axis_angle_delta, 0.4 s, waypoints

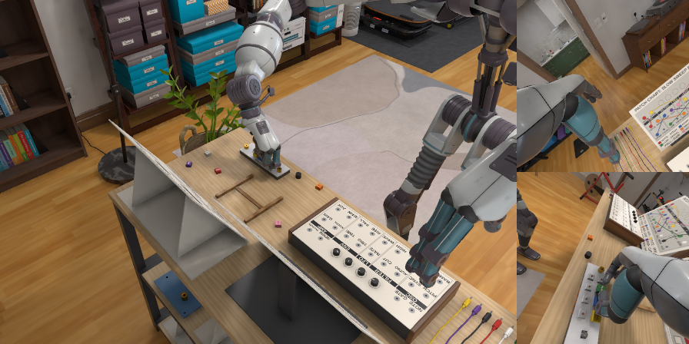R 619 -246 33, 0 -10 -100, 2 100 -10, 8, tips 24 38 132, 26 77 136, 9 55 79. L 771 488 483, 0 0 -100, -100 0 0, 119, tips 22 14 152, 30 -130 154, 6 -130 154. Base. Camera 1186 668 936, -38 -65 -66, -86 52 -1

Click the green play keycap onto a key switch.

right position: 0.4 -0.2 1.1; rotation: 1.00 0.05 -0.08 2.9; gripper: 1.1; thumb: 0.0 -0.3 0.2; index: 0.0 0.0 0.0; middle: 0.0 0.0 0.1
left position: 0.0 0.0 0.0; rotation: 0.51 0.83 0.24 0.1
base: 0.0 0.0 0.0
